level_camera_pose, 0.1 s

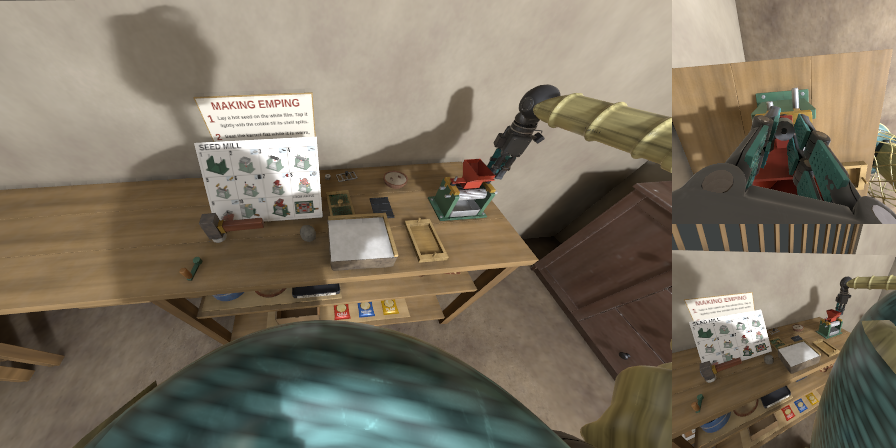R 568 493 661, 1 100 -1, -27 -1 -96, 22. Camera 675, 0 77 64, 100 0 0
R642623415501600499473499404022

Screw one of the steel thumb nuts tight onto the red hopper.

R642625415500600499433499425000
